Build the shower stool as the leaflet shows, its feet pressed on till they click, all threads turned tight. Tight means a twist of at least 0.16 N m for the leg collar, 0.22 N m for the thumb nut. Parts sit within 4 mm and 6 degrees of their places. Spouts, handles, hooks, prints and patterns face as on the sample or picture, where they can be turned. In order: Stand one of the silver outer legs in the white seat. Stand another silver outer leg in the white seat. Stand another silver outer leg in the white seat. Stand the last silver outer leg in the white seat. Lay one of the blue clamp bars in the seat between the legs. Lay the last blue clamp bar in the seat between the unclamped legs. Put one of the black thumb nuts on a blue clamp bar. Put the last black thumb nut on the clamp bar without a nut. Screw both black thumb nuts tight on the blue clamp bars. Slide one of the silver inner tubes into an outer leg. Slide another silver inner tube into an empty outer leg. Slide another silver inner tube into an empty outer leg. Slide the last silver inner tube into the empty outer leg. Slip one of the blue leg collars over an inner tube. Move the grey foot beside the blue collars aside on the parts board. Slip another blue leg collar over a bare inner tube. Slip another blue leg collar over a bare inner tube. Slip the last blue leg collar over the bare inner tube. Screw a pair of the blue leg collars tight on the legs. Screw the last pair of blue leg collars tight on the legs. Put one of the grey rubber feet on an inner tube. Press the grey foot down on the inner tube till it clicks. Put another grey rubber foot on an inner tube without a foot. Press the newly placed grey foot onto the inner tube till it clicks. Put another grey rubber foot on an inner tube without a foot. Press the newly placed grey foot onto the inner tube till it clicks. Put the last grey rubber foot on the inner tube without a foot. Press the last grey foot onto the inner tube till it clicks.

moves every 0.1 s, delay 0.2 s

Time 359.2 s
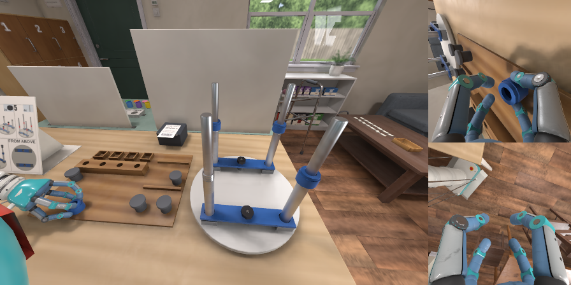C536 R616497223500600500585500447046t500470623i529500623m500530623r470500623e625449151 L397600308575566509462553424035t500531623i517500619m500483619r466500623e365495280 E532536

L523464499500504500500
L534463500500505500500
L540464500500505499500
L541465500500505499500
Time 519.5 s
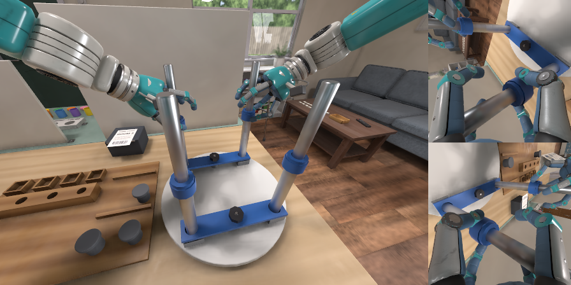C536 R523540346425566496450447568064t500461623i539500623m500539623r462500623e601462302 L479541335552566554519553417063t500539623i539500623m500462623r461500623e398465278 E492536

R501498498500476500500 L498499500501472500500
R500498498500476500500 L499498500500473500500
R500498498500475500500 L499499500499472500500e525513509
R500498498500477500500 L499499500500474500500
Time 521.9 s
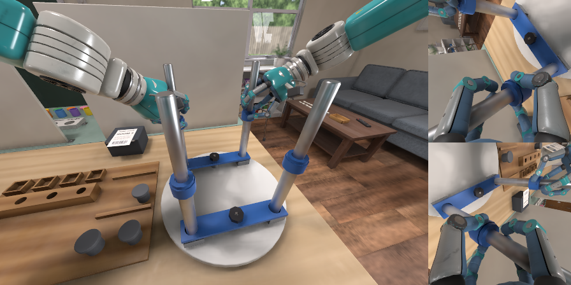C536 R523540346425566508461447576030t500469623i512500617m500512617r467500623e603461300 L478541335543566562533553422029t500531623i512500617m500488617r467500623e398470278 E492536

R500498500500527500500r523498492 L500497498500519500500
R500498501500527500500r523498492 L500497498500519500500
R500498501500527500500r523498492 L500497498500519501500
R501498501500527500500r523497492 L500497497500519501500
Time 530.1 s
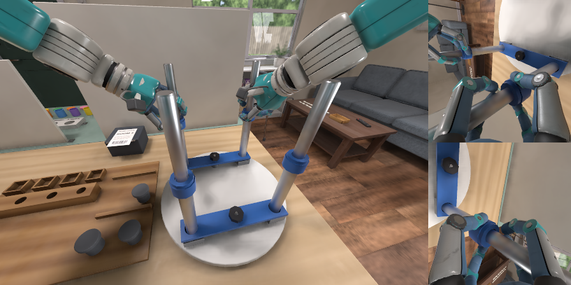C536 R525540348466566567541446574031t500468623i512500617m500512617r468500623e600461301 L479541334571565526481554418029t500530623i512500617m500488617r466500623e406456280 E492536

Lr525498491
Rt500512496r518499494 Lt500490497r519498494
Rt500504499r506500499 Lt500497499r507499499
Rt500499500i501500500m500501500r499500500 Lt500501500i501500500m500499500r499500500
Rt500498500i502500500m500502500r498500500 Lt500502500i502500500m500498500r499500500
Rt500497500i504500501m500504501r498500500 Lt500503500i504500501m500496501r499500500
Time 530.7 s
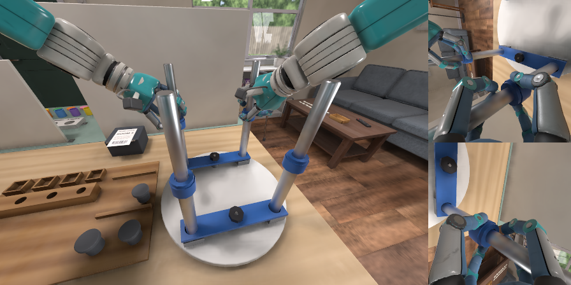C536 R525540348466566567542446573031t500467623i512500617m500512617r468500623e600461301 L479541334572566523478554419029t500530623i512500617m500488617r465500623e407455281 E492536

Rt500497500i505500501m500505501r497500500 L500500498t500504500i505500501m500495501r499500500
Rt500493500i518500504m500518504r493500499 Lt500507500i518500504m500482504r495500499
Ri520500505m500520505r493500500 Lt500505500i520500505m500481505r494500499
Rt500498500i518500504m500518504r497500500 Li518500504m500483504
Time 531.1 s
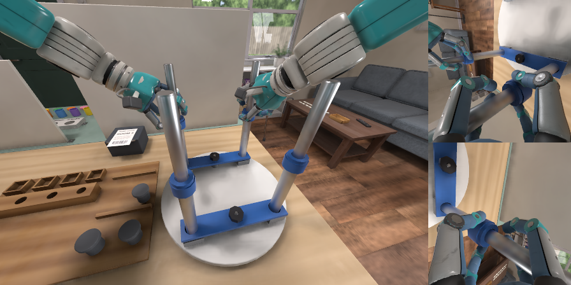C536 R524540348466565568542446573038t500464623i516500618m500515617r464500624e600461302 L479540333572566523477553419035t500533623i515500617m500484617r461500623e407455281 E492536

Rt500502500i511500502m500511502r501500500 Li511500502m500489502r499500500
Ri506500501m500506501 Lt500501500i506500501m500494501r503500500
Rm500504501 Lm500496501r506500500
Li502500501
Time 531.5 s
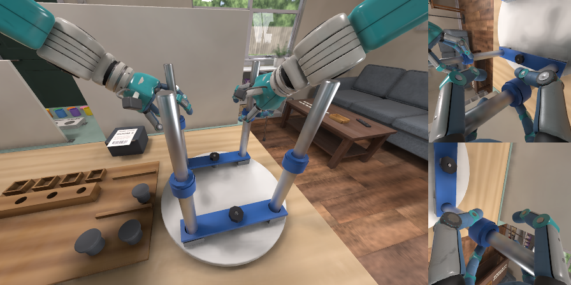C536 R525540348466565568542446573062t500460623i535500622m500535622r459500623e600461302 L479541333572566523477553418059t500538623i535500622m500465622r456500623e407455281 E492536

hold
Ri501500500
R501498499 Lr503500500
hold
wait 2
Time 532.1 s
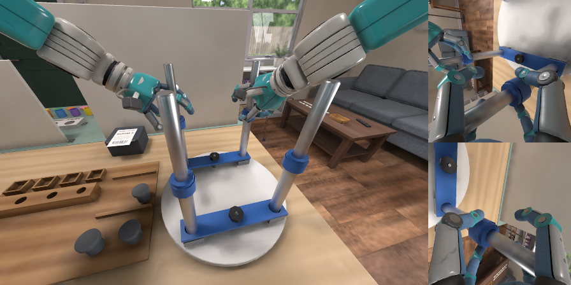C536 R525540348466566568542446573064t500461623i538500623m500538623r461500623e600461302 L479541333572566523477553418064t500539623i539500623m500462623r460500623e407455281 E492536

Lr503500500
L501498498
Lr504500500
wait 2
R499498499500489500500
R499498499500476500500 Lr505500500
R500498499500471501500e516492492
R500498497500471501500
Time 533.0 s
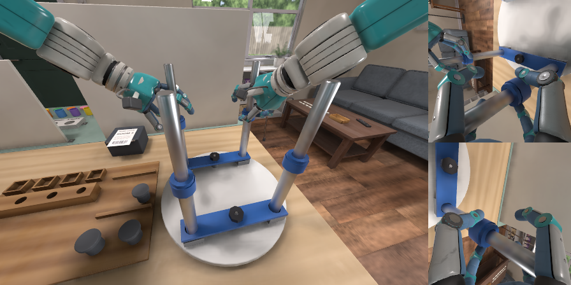C536 R524540348462566565537446576064t500461623i539500623m500538623r461500623e602461301 L479541333572566523477553418064t500539623i539500623m500462623r460500623e407455281 E492536

R499498497500470500500
R500498498500470500500 Lr506500499
R500498498500471500500
R499498497500471500500
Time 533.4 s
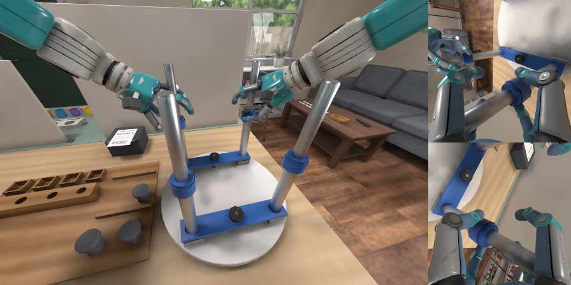C536 R524540347438566543502446584064t500461623i539500623m500538623r461500623e606458298 L479541333572566523477553418064t500539623i539500623m500462623r460500624e407455281 E492536

R499498497500470500500 L500498498
R500499497500471500500
R500499497499471500500
R500498497499473500500
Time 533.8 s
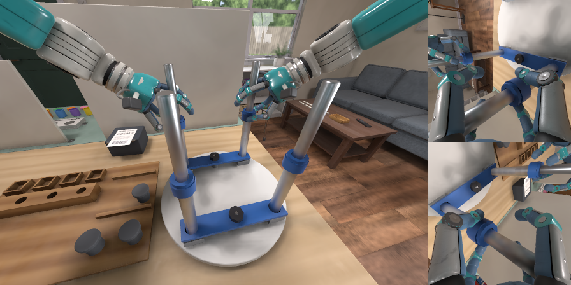C536 R523540346426566513466446577064t500461623i539500623m500538623r461500623e604459300 L479541333572566523477553418064t500539623i539500623m500462623r461500623e407455281 E492536

R500497497500483500500 Lr506500499
hold
R500498497500499500500
hold
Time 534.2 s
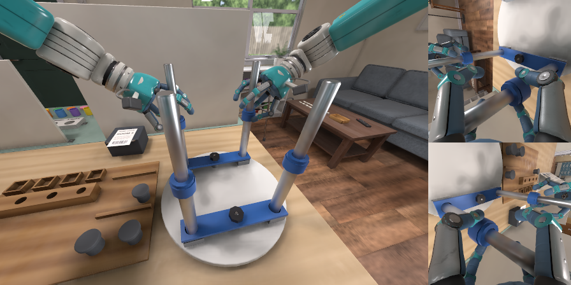C536 R523540345426566486441447561064t500461623i539500623m500538623r461500623e597463303 L479541333572566523477553418064t500539623i539500623m500462623r461500623e407455281 E492536

Rt500504500i496500500m500496500r504500500
Rt500511500i489500500m500489500r511500500
R500498499500501501500t500504499i494500499m500493499r506500499
R500498498500502501500t500507498i488500497m500488497r513500497
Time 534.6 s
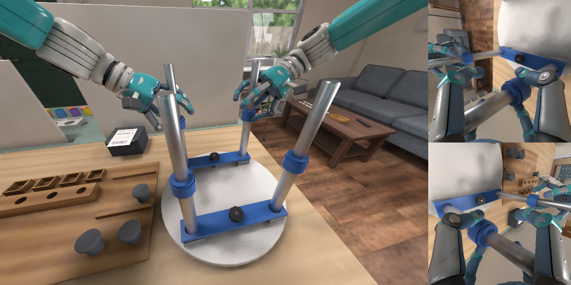C536 R523540345426566485440447560060t500463623i537500623m500537623r462500623e596463303 L479541333572566523477553418064t500539623i539500623m500462623r461500623e407455281 E492536

R499498498500503500500t500512496i483500494m500483494r520500493
R500498498500508500500t500513496i484500494m500484494r521500493 Lr506500499
R500497498500514500500t500516495i486500495m500486495r524500492
R500497499500518500500i492500498
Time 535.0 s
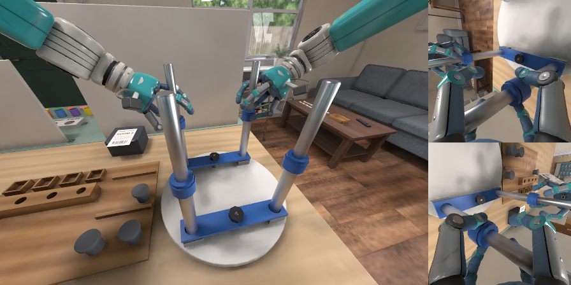C536 R523541345426566487442447562043t500467622i525500620m500524621r466500623e597463303 L479541333572566523477553418064t500539623i539500623m500462623r461500623e407455281 E492536

R500497499500518500500i496500499m500496499 Lr506500499
R499497499500518500500i499500500m500499500
R499498499500517500500
R499497498500511500500
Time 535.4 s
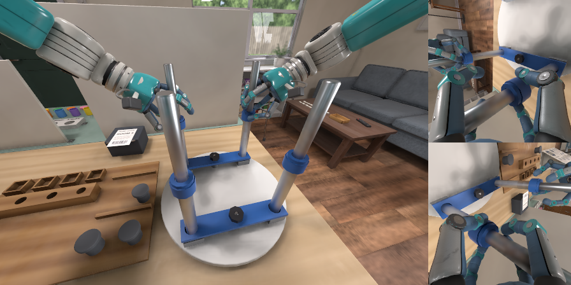C536 R523541346425566504458447573029t500468622i512500616m500511616r467500623e602460301 L479541333572566523477553418064t500539623i539500623m500462623r461500623e407455281 E492536

R499497498
hold
hold
R499498498500502500500
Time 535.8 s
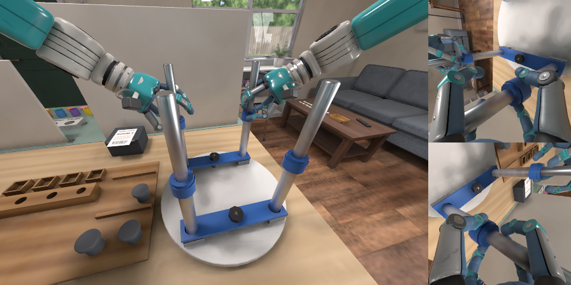C536 R523541346427566516469447579030t500468622i512500616m500511616r467500623e604458299 L479541333572566523477553418064t500539623i539500623m500462623r461500623e407455281 E492536

R499498499500507500500
R499498499500513500500
R499498499500516500500
R499498499500516501500
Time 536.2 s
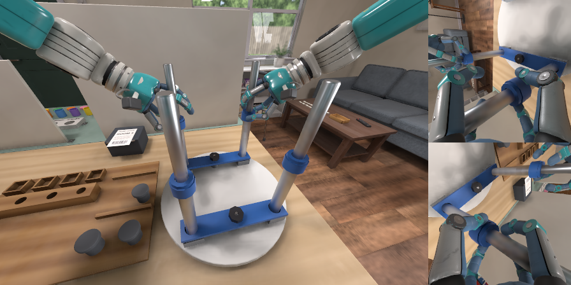C536 R523541346427566519473447580030t500468622i512500616m500511616r467500623e604458299 L479541333572566523477553418064t500539623i539500623m500462623r461500623e407455281 E492536

R499498499500511501500
hold
hold
R499498499501502500500
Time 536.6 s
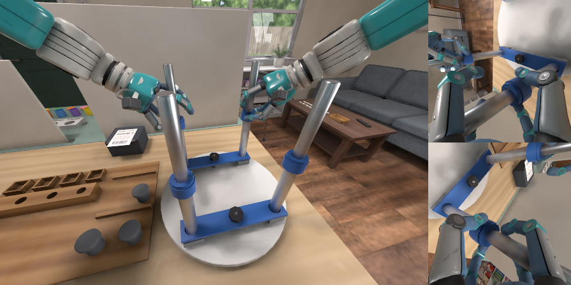C536 R523541347432566532489447584030t500468622i512500616m500511616r468500623e606458298 L479541333572566523477553418064t500539623i539500623m500462623r462500623e407455281 E492536

R500498500501509500500
R500498500500514500500r522499491
R500498500500511500500r522499491
Rr521498492 Lr504500499
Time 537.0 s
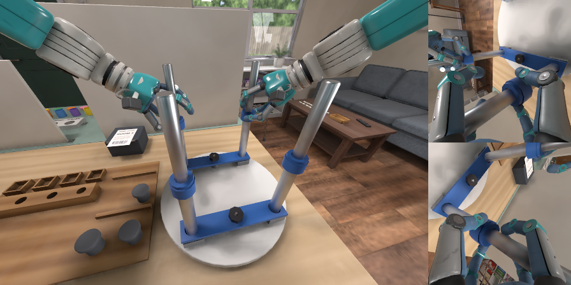C536 R523541347434566536493447584030t500468622i512500616m500511616r468500623e607458298 L479541333572566523477553418064t500539623i539500623m500462623r462500623e407455281 E492536

Rr521498491
Rr521498491
Rt500512497r516498494 Lr504500500
Rt500504499r506499498
Rt500499500i501500500m500501500r499500500 Lr503500500
Rt500498500i502500500m500502500r498500500
Rt500498500i504500501m500504501r497500500
Rt500497500i505500501m500505501r496500500
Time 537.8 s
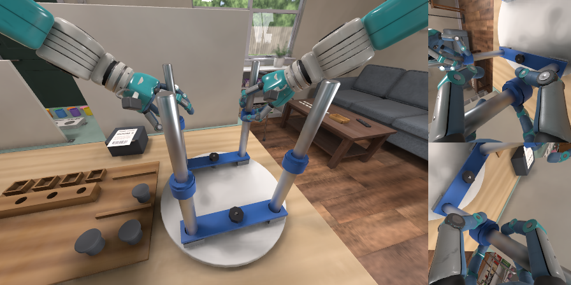C536 R523540347437566542501447585032t500466623i512500616m500512616r468500623e607458298 L479541333572566523477553418064t500539623i539500623m500462623r462500623e407455281 E492536

R500499499500501500500t500493500i518500504m500519504r493500499
Rt500492500i520500505m500520505r496500500
Rt500496501i518500505m500518505
Rt500502501i511500503m500511503 Lr502500500
